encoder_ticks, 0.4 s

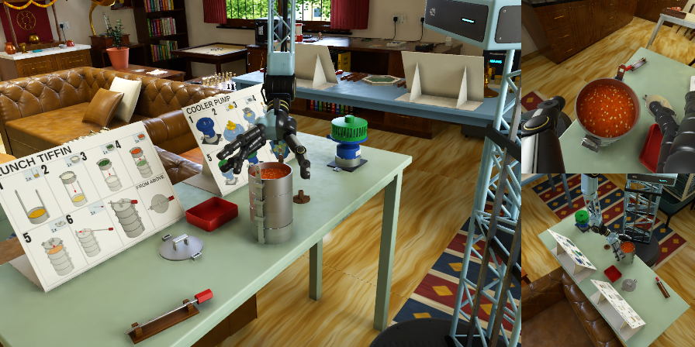R joints 35 72 7 109 -118 -49 88, 542 -26 183, 10 82 -56, 100 -8 5, 149, tips 0 -87 176, 30 124 157, 0 85 178, -30 125 157. Torso joints 863. Base. Camera 503 989 627, 6 -91 -41, -100 -5 -4
2452,2870,2125,3292,707,1487,3053,149,0,-87,176,30,124,157,0,85,178,-30,125,157,863,0,0,2048

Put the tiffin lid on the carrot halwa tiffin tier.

2553,2797,2171,3408,863,1551,2987,120,0,-74,176,30,124,157,0,67,178,-30,125,156,863,0,0,2048
